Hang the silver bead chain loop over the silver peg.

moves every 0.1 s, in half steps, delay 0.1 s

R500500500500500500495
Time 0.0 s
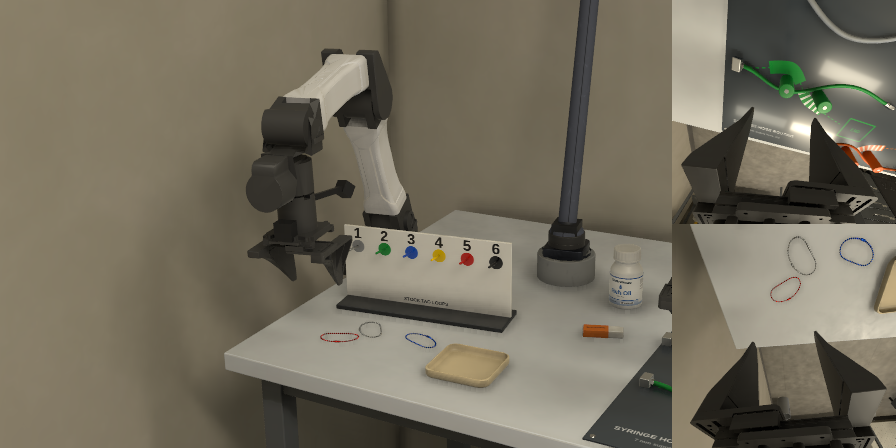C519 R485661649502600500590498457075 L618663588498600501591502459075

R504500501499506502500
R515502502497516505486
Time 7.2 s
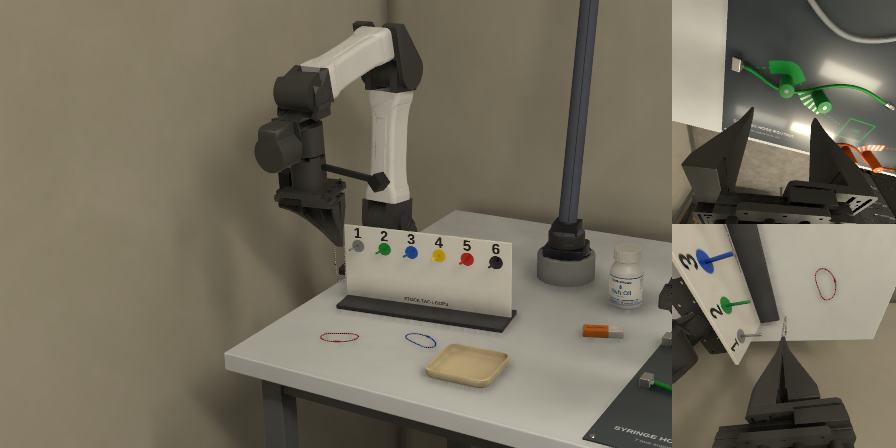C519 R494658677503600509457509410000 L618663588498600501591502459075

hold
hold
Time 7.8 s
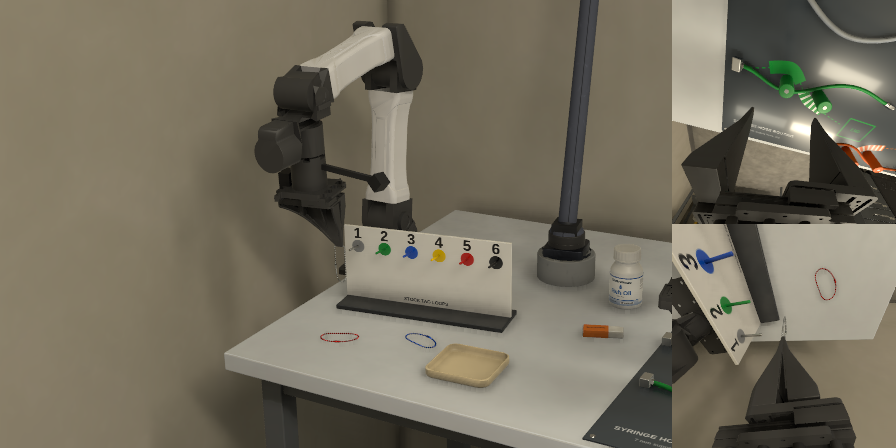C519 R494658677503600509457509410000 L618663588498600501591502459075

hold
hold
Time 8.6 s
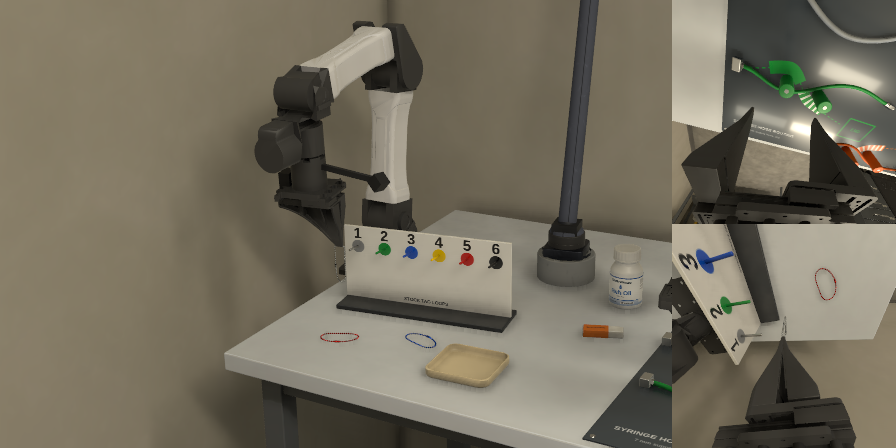C519 R494658677503600509457509410000 L618663588498600501591502459075

hold
hold
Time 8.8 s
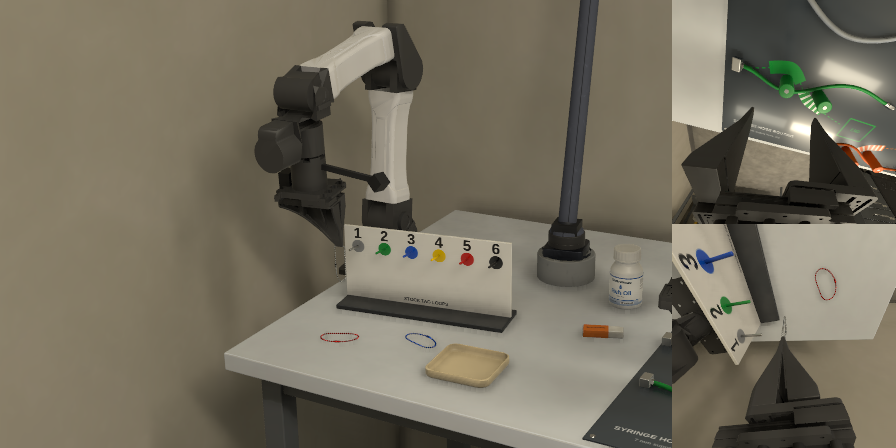C519 R494658677503600509457509410000 L618663588498600501591502459075

hold
R510498512
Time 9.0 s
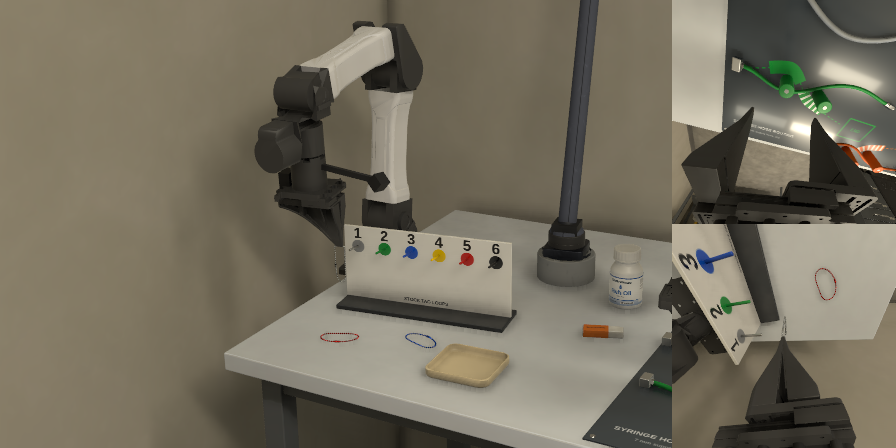C519 R494658677503600509457509410000 L618663588498600501591502459075

R512496519499498498500
R518498532501498498500
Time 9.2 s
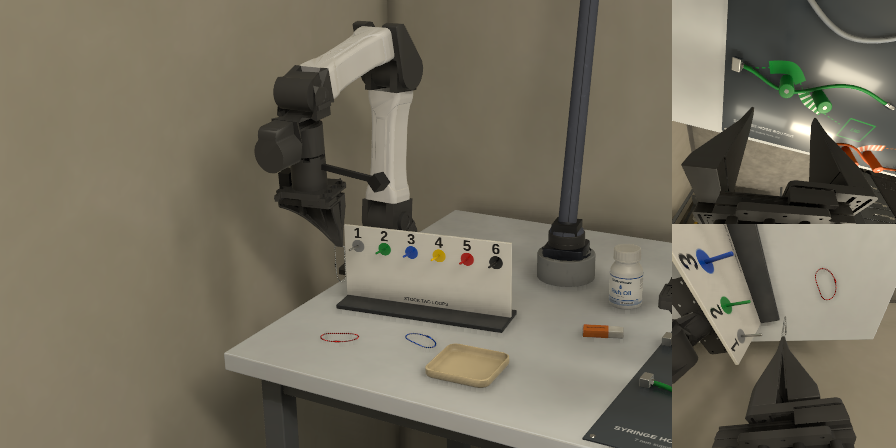C519 R494658677503600509457509410000 L618663588498600501591502459075

R524500545504500499500
R527506556506500498500
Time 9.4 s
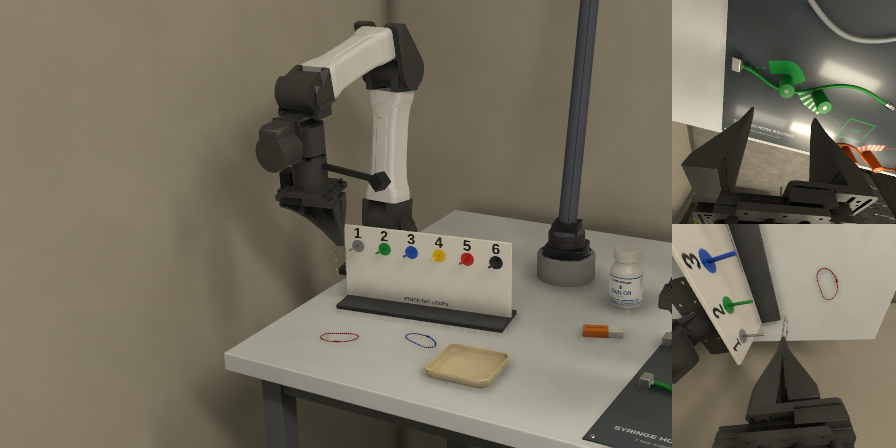C519 R495658678503600509457509410000 L618663588498600501591502459075

R529510560
R523514556504498501500
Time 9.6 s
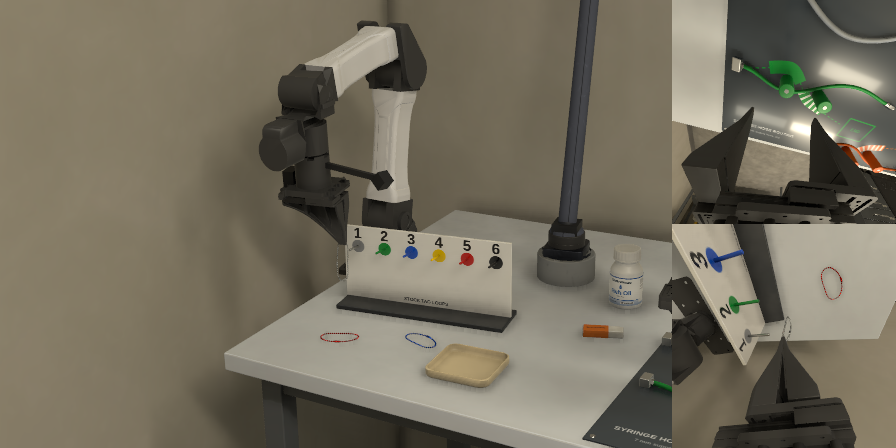C519 R496658680503600509457509410000 L618663588498600501591502459075

R516518545502498501500
R511516536
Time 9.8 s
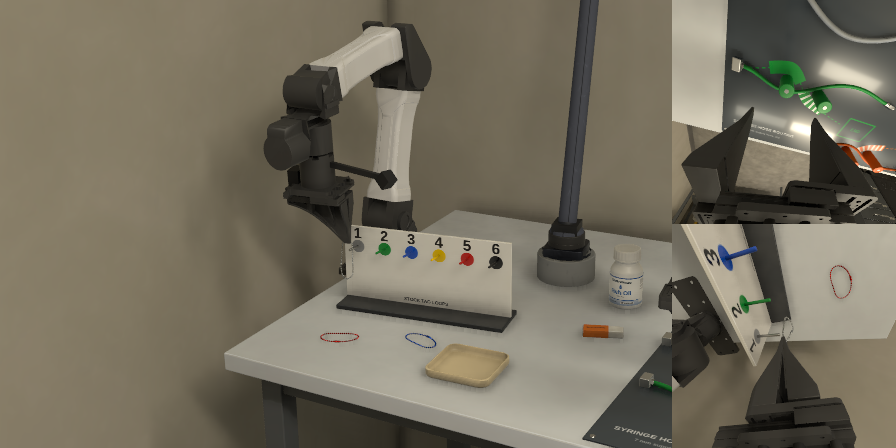C519 R498659684503600510456510411000 L618663588498600501591502459075

R504514528
hold
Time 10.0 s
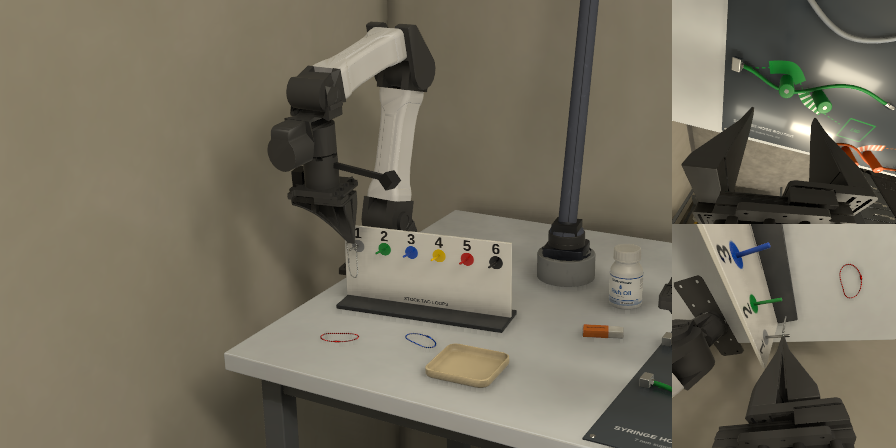C519 R499660687503599510456511411000 L618663588498600501591502459075

hold
hold
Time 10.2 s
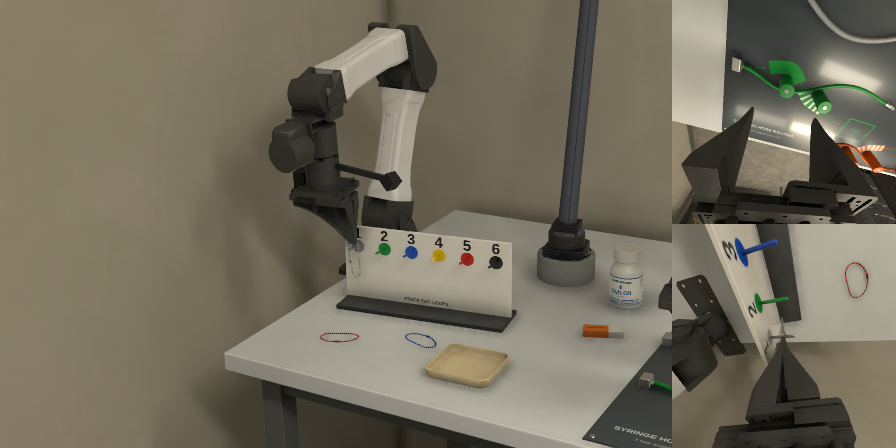C519 R499660688504599510456511411000 L618663588498600501591502459075

hold
R496504507
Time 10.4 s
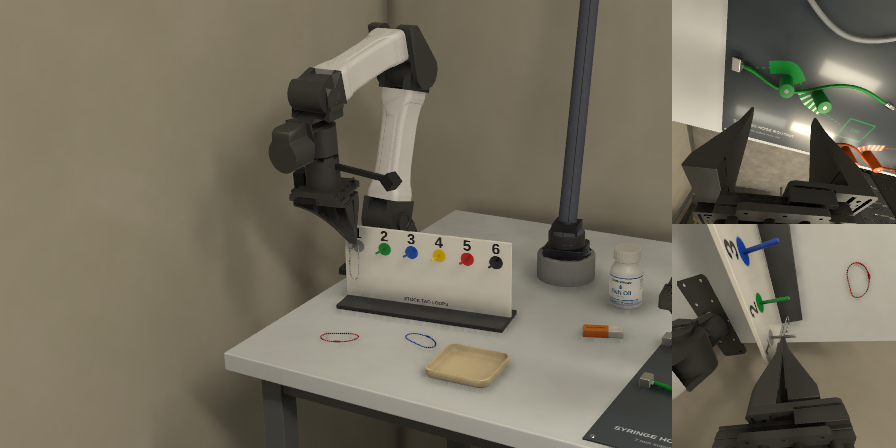C519 R500661688504599511456511411000 L618663588498600501591502459075

hold
hold
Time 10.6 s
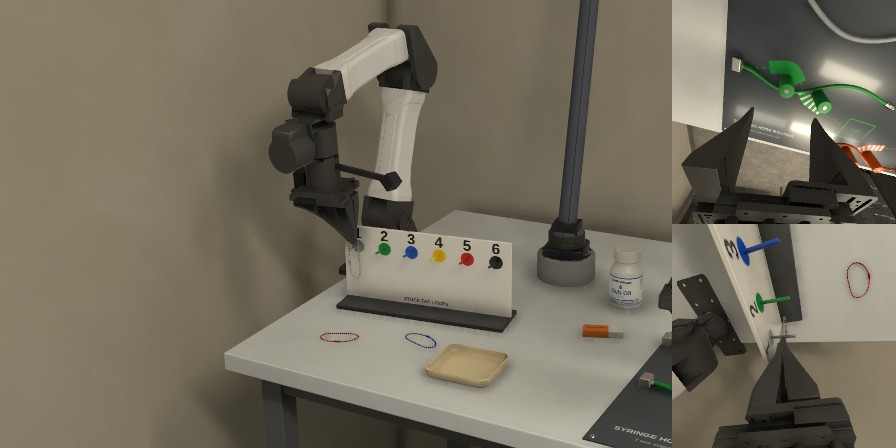C519 R500661688504599511456511411000 L618663588498600501591502459075

hold
hold
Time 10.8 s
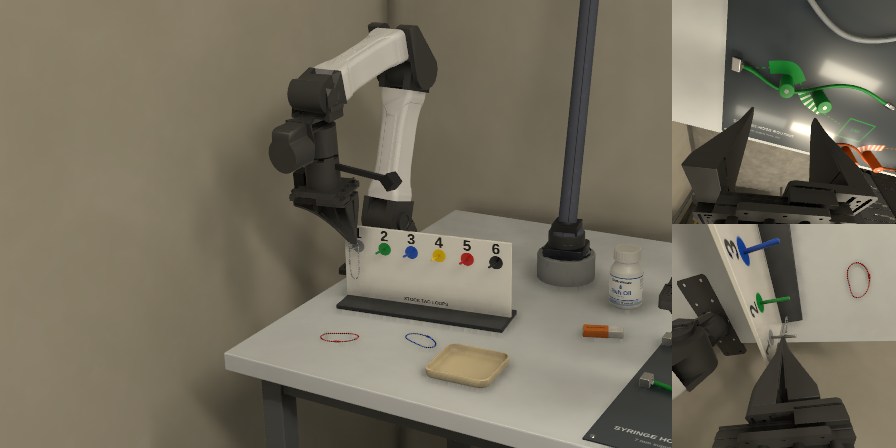C519 R500661688504599511456511411000 L618663588498600501591502459075

hold
hold
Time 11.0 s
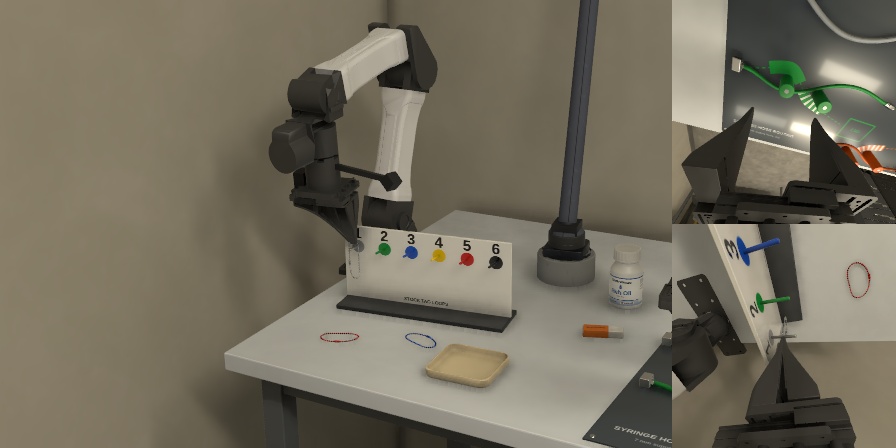C519 R500661688504599511456511411000 L618663588498600501591502459075

R496504507499498504510
hold
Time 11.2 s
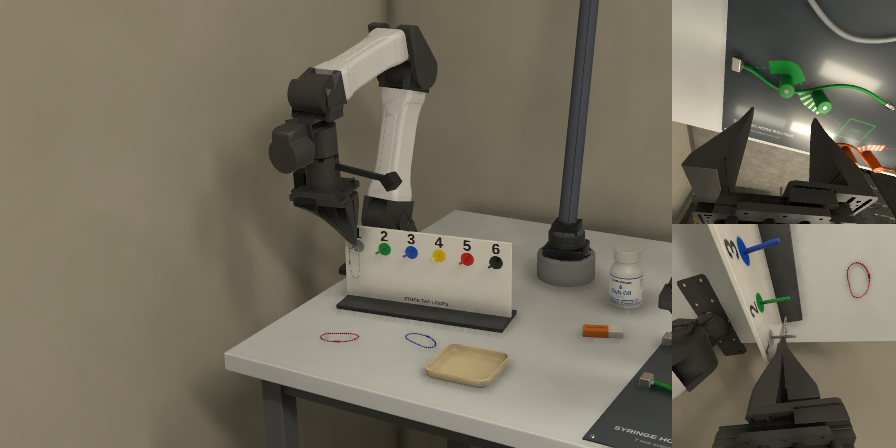C519 R500661688504599511456511411000 L618663588498600501591502459075

hold
hold
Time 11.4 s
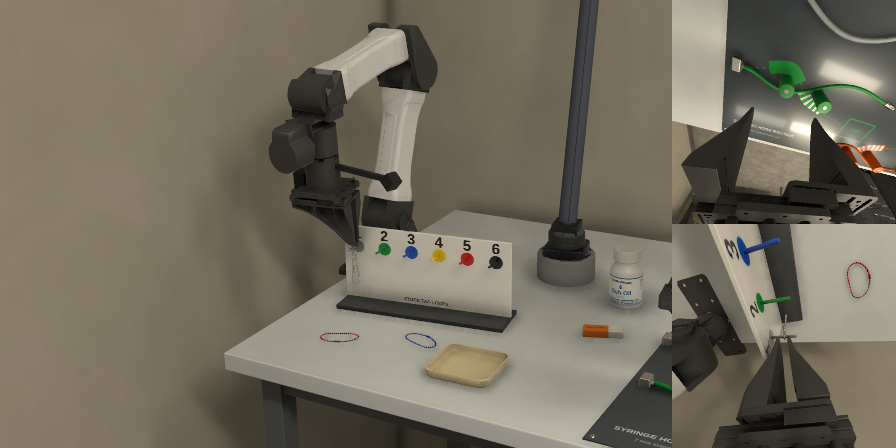C519 R500661688504599511456511411010 L618663588498600501591502459075

hold
hold
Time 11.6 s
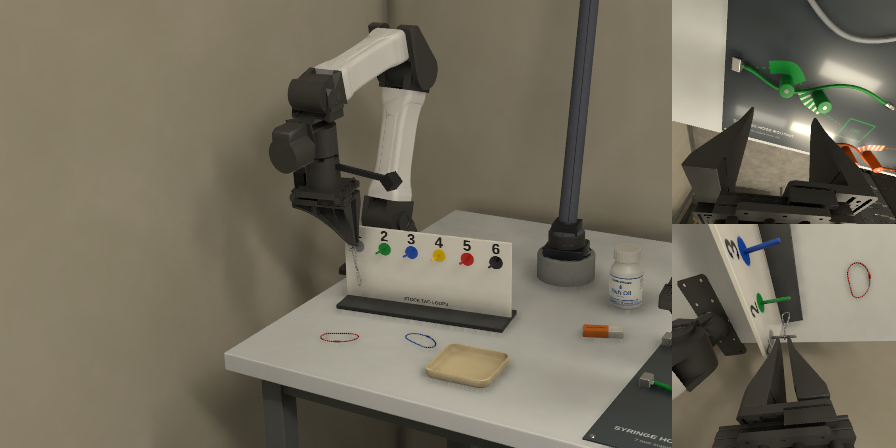C519 R500661688504599511456511411010 L618663588498600501591502459075

hold
hold
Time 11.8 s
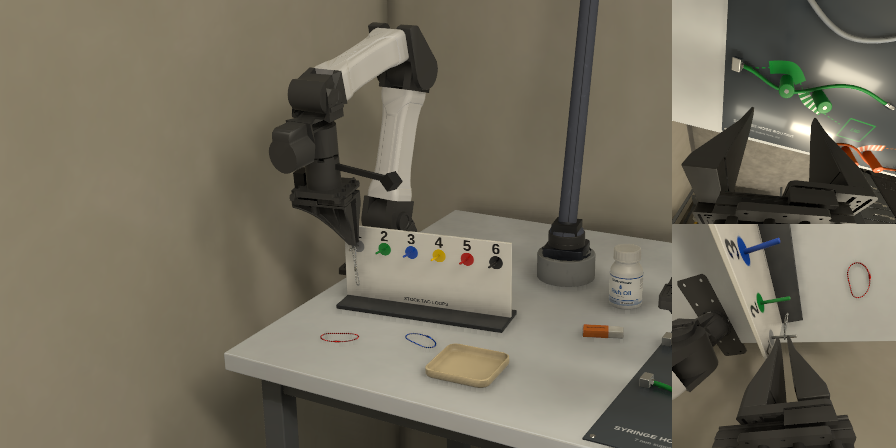C519 R500661688504599511456511411010 L618663588498600501591502459075

hold
hold
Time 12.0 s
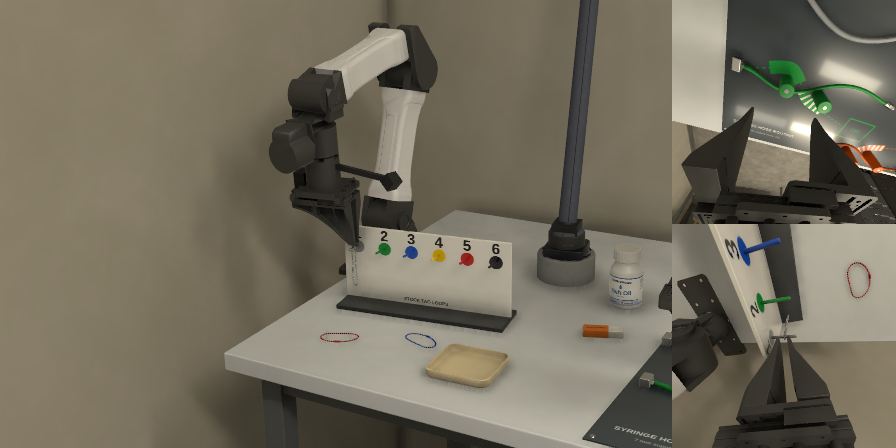C519 R500661688504599511456511411010 L618663588498600501591502459075

hold
hold
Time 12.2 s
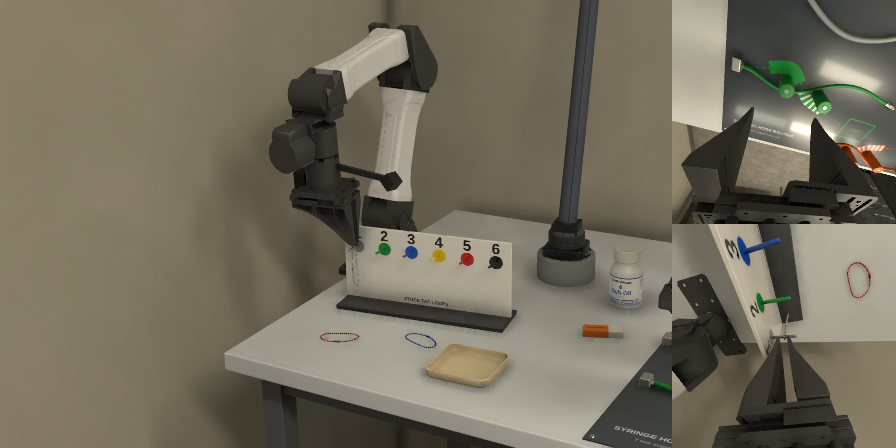C519 R500661688504599511456511411010 L618663588498600501591502459075

hold
hold
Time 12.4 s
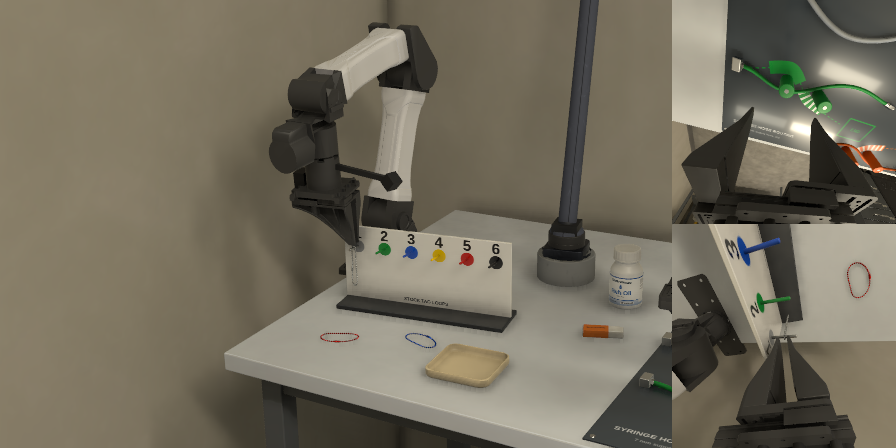C519 R500661688504599511456511411010 L618663588498600501591502459075

hold
hold
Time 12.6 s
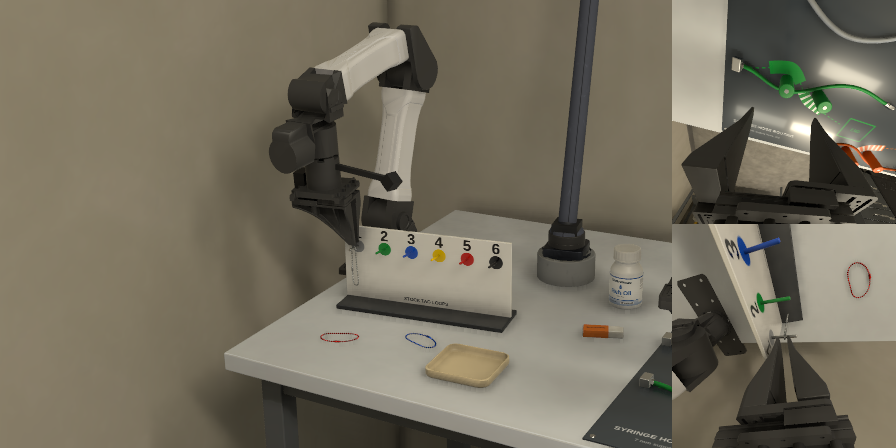C519 R500661688504599511456511411010 L618663588498600501591502459075

hold
hold
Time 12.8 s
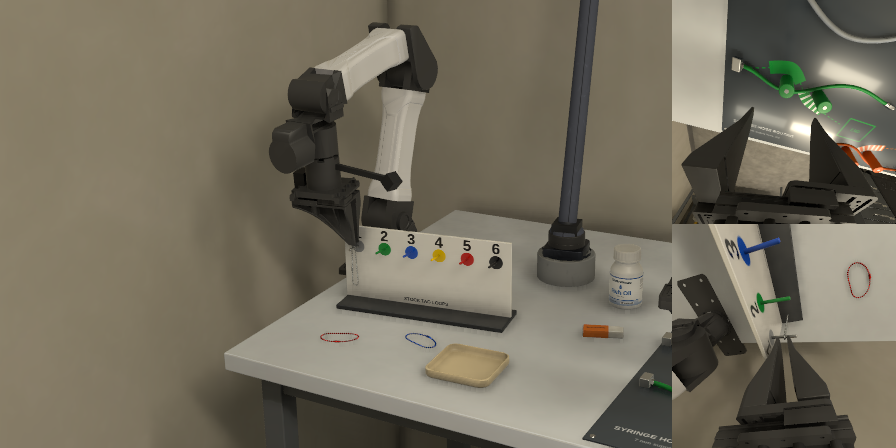C519 R500661688504599511456511411010 L618663588498600501591502459075

hold
hold
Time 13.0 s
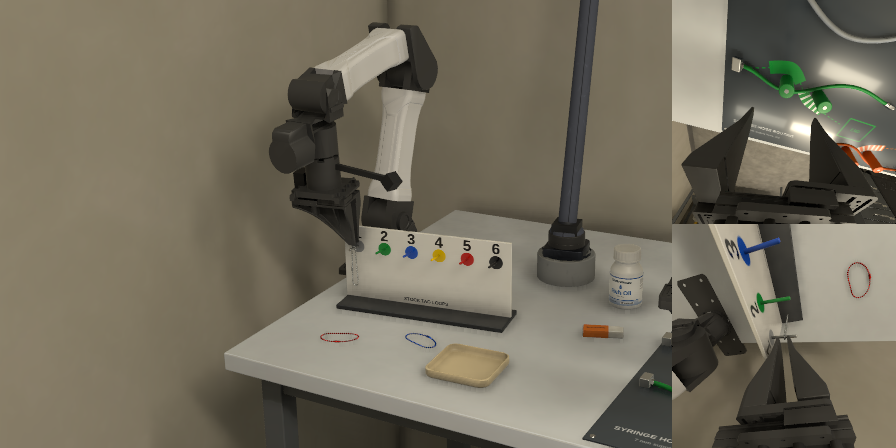C519 R500661688504599511456511411010 L618663588498600501591502459075

hold
hold
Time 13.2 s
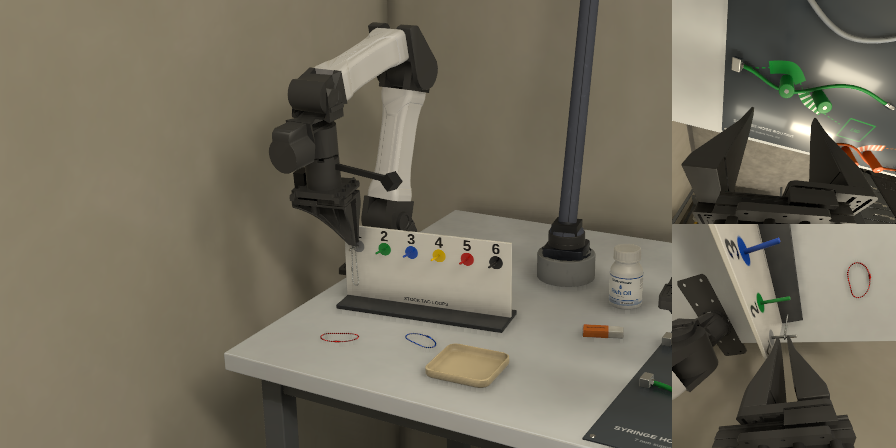C519 R500661688504599511456511411010 L618663588498600501591502459075

hold
hold
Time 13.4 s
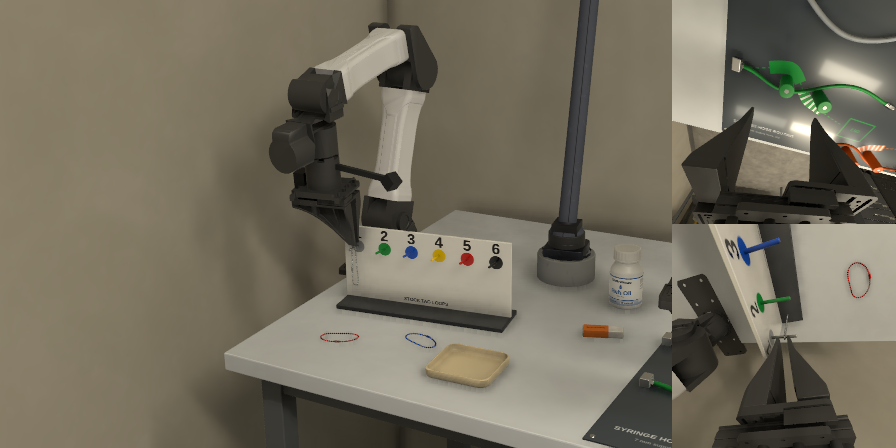C519 R500661688504599511456511411010 L618663588498600501591502459075

hold
R498486492498498501500
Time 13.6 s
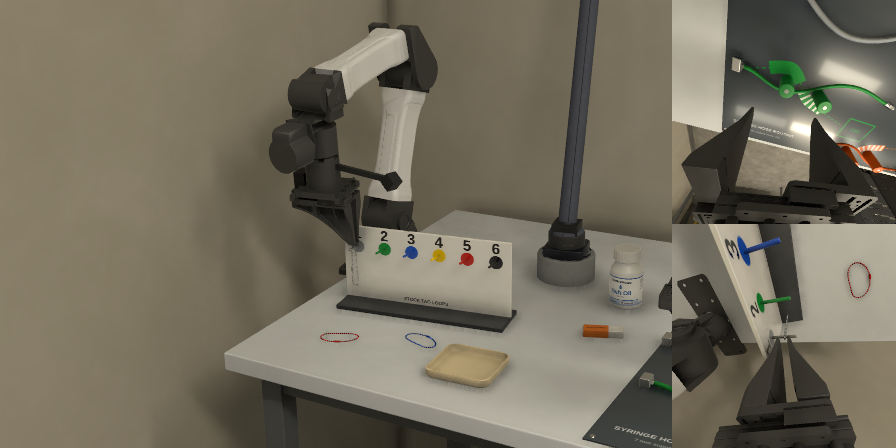C519 R500661688504599511456511411010 L618663588498600501591502459075

R497466478495498497500
R488444453488500502500
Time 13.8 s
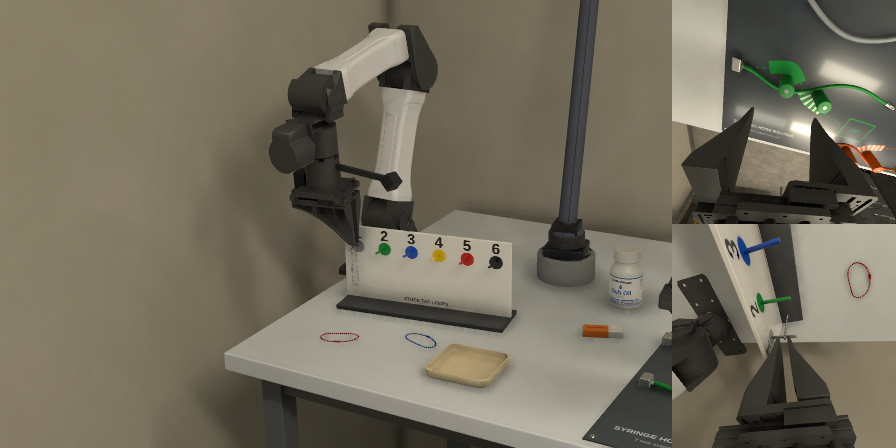C519 R500661688504599511456511411010 L618663588498600501591502459075

R474426428479500506526
R470426413477502507500
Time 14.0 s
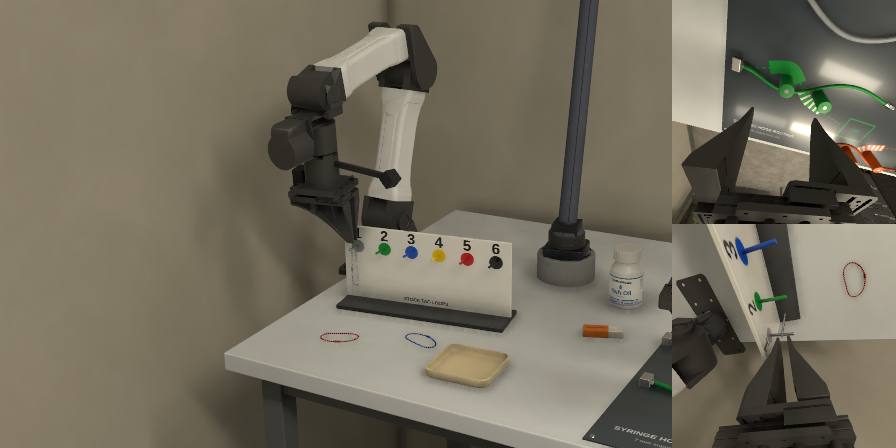C519 R499658687503600509457510410010 L618663588498600501591502459075

R470434409478502504533
R478452419485504500500
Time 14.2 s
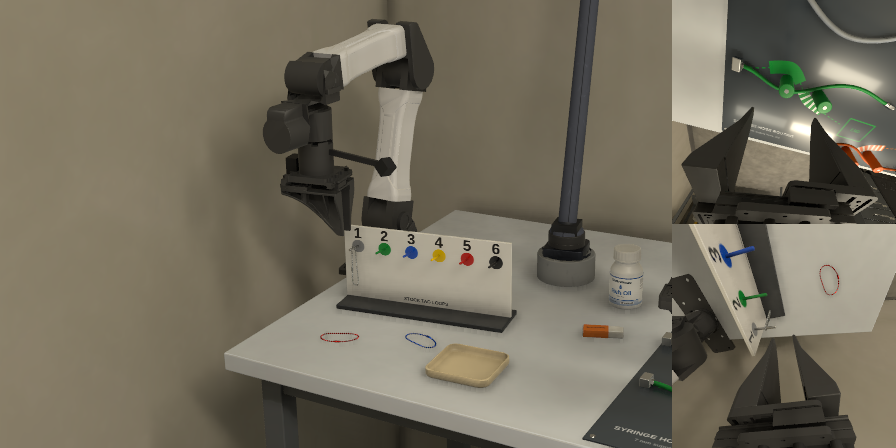C519 R495652680499600502457502410034 L618663588498600501591502459075

R487466437491504497500
R497480461
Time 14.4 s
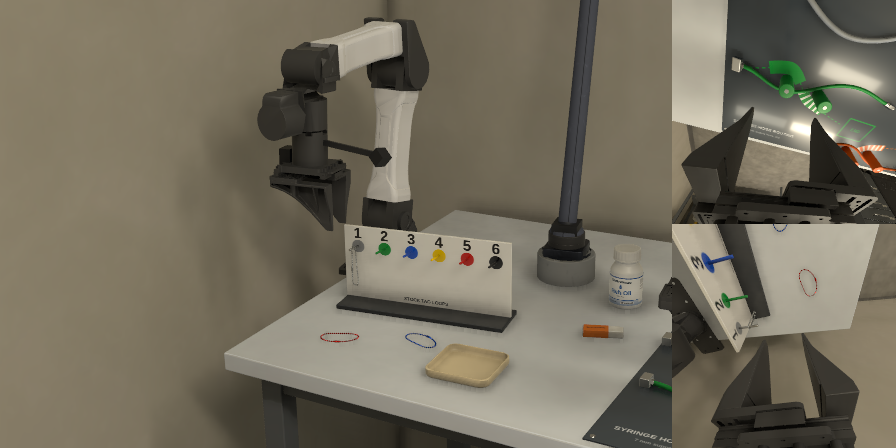C519 R492648674496600497457496410045 L618663588498600501591502459075

hold
R507492489
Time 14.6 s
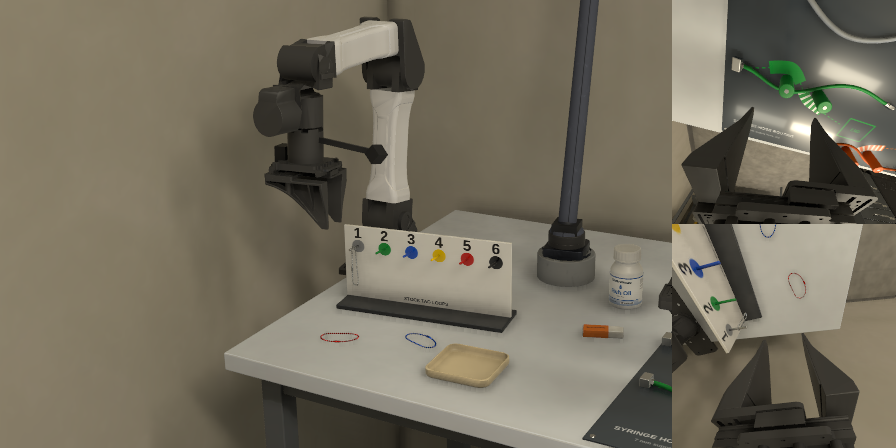C519 R491647670496600495457494410045 L618663588498600501591502459075

hold
hold
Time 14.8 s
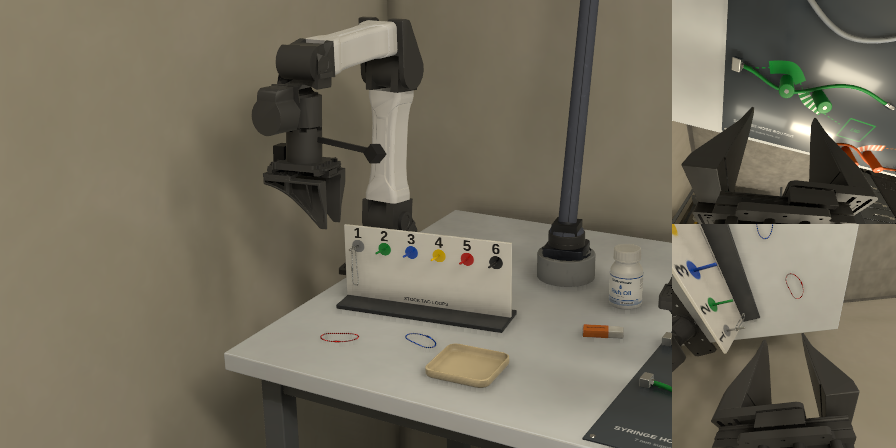C519 R491646670496600495457494410045 L618663588498600501591502459075

hold
hold
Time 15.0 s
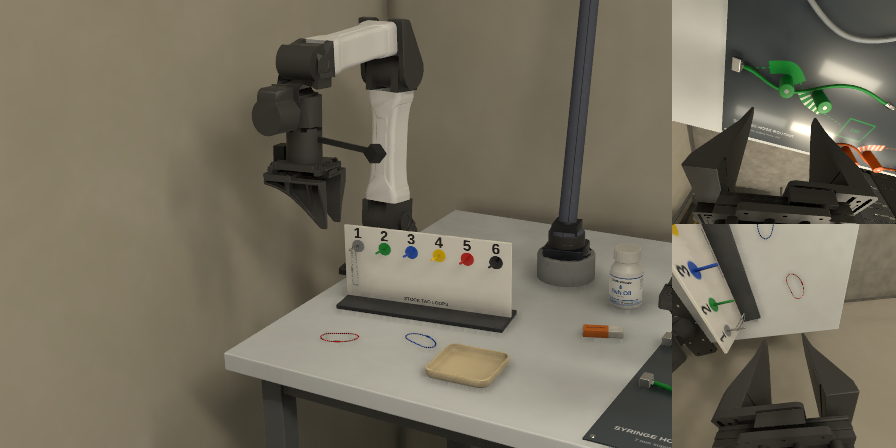C519 R491646670496600495457494410045 L618663588498600501591502459075

hold
hold
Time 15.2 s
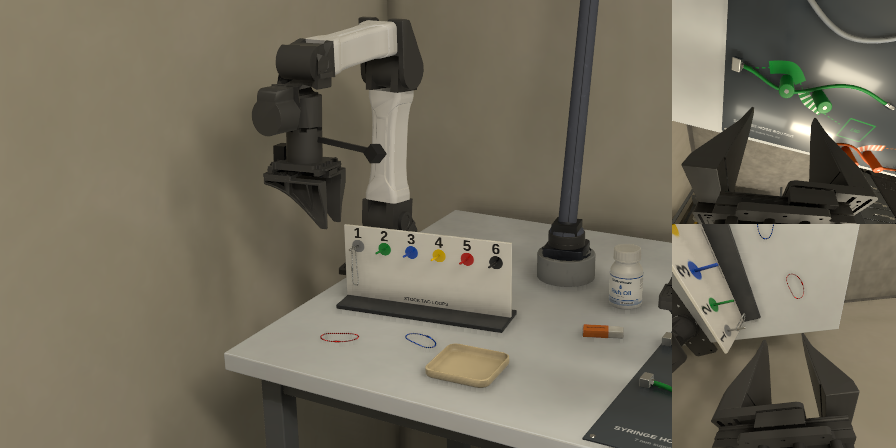C519 R491646670496600495457494410045 L618663588498600501591502459075

hold
hold
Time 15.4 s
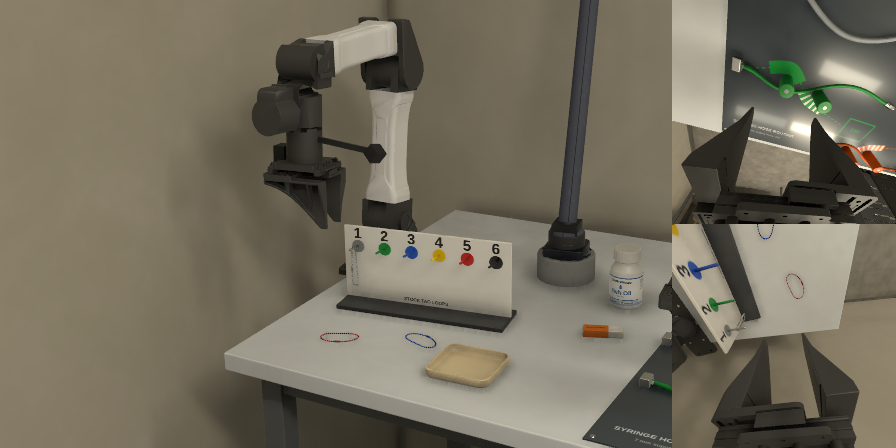C519 R491646670496600495457494410045 L618663588498600501591502459075

done
